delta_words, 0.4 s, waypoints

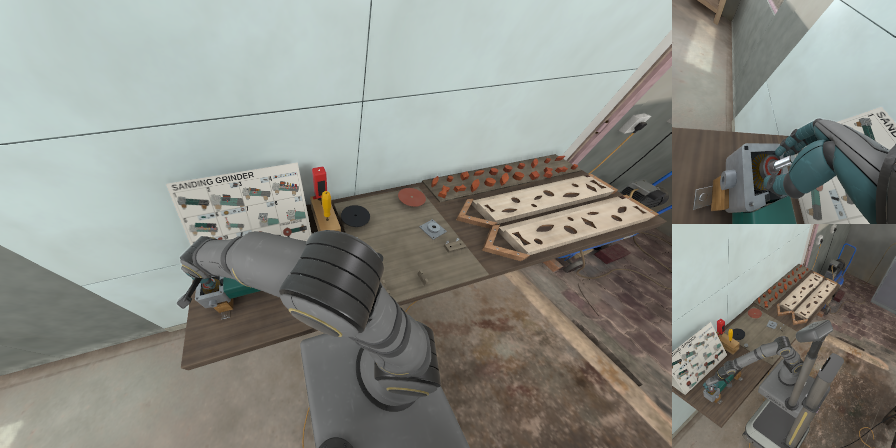R -346 553 271, 0 100 0, -87 0 50, 31, tips 12 18 105, 18 57 105, 3 65 107. Base. Camera 674, 0 76 65, 100 0 0

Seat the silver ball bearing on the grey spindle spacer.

R up 4 tipaway 0 close 6t501503500i500500500m500494499 B500500500
